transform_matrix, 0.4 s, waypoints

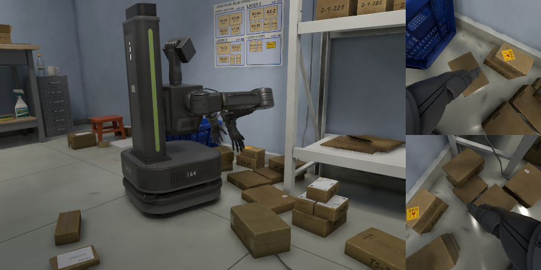R 438 47 233, 21 70 -68, 24 -71 -66, 31, tips 57 74 73, 27 113 88, 5 121 93, -18 115 89, -39 97 78. L 439 147 231, 18 -71 -68, -25 -71 66, 31, tips 58 -74 73, 28 -114 88, 5 -122 94, -18 -114 89, -40 -96 78. Base. Camera -616 -1360 673, 50 84 -22, 85 -52 -3
right matrix: 0.948 0.236 0.214 0.438 0.020 -0.715 0.699 0.047 0.318 -0.658 -0.682 0.233; gripper: 0.031; thumb: 0.057 0.074 0.073; index: 0.027 0.113 0.088; middle: 0.005 0.121 0.093; ring: -0.018 0.115 0.089; little: -0.039 0.097 0.078
left matrix: 0.950 -0.250 0.185 0.439 -0.049 -0.707 -0.706 0.147 0.307 0.662 -0.684 0.231; gripper: 0.031; thumb: 0.058 -0.074 0.073; index: 0.028 -0.114 0.088; middle: 0.005 -0.122 0.094; ring: -0.018 -0.114 0.089; little: -0.040 -0.096 0.078
base: 0.000 0.000 0.000

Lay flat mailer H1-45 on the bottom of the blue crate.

right matrix: 0.951 0.308 -0.003 0.418 0.227 -0.692 0.685 -0.071 0.209 -0.652 -0.728 0.231; gripper: 0.030; thumb: 0.058 0.074 0.073; index: 0.027 0.113 0.089; middle: 0.005 0.122 0.093; little: -0.039 0.096 0.078
left matrix: 0.969 -0.042 0.244 0.396 0.128 -0.758 -0.639 0.060 0.212 0.651 -0.729 0.231; thumb: 0.057 -0.074 0.073; little: -0.040 -0.096 0.077
